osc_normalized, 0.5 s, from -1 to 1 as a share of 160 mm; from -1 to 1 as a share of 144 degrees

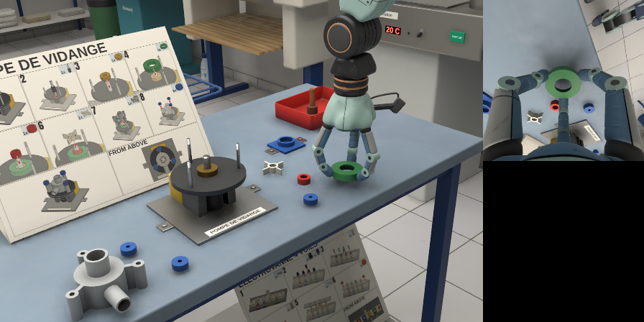R 374 38 32, 0 0 -100, -49 87 0, 51, tips 0 -33 146, 29 17 146, -29 17 146. Base. Camera -247 751 514, 72 -54 -44, -62 -78 -5

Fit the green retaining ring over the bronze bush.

[0.132, 0.310, 0.617, 0.000, 0.000, 0.000, 0.50, 0.000, 0.000, 0.000, 0.000, 0.000, 0.000, 0.000, 0.000, 0.000, 0.000, 0.000, 0.000]
